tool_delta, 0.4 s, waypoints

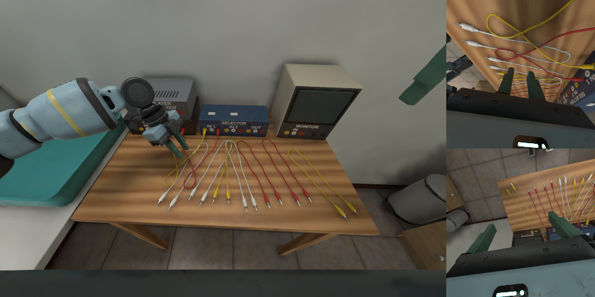R 333 109 199, 0 100 0, -100 0 0, 110. L -136 378 322, 38 91 -14, 36 -1 93, 28. Base. Head 0 49. Camera 482, 0 75 66, 100 0 0

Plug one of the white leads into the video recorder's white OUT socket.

R500500501500500500500 L508437503537500582500 B500500500
